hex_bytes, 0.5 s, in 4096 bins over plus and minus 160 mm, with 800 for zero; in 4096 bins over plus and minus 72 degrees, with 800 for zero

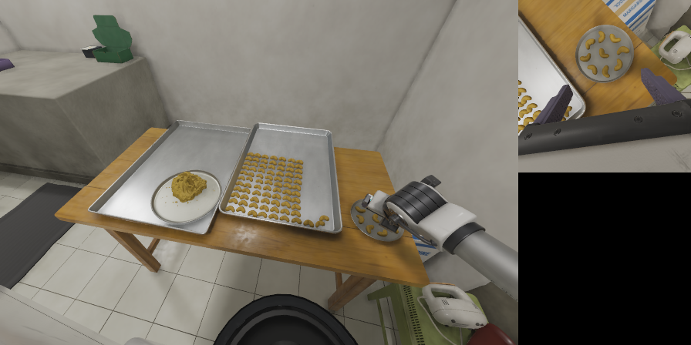R 352 457 299, 37 82 44, 76 1 -65, 108. Base. Camera 615, 0 70 72, 100 0 0

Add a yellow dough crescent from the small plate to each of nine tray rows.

601801AB77F88087FAC7A800800800
